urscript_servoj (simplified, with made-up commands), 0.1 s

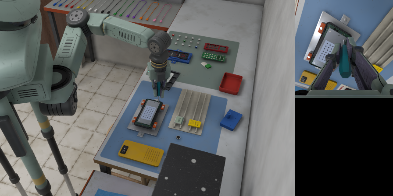R joints -79 107 80 121 70 90 -134, 611 105 101, 0 0 -100, 100 1 0, 12. Torso joints 606. Base. Camera 402 -781 926, 13 72 -69, 98 -19 -1
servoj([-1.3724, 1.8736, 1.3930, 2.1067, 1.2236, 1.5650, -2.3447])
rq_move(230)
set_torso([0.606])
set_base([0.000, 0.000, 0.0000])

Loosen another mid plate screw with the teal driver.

servoj([-1.3732, 1.8758, 1.3882, 2.1057, 1.2200, 1.5677, -2.3394])
rq_move(254)
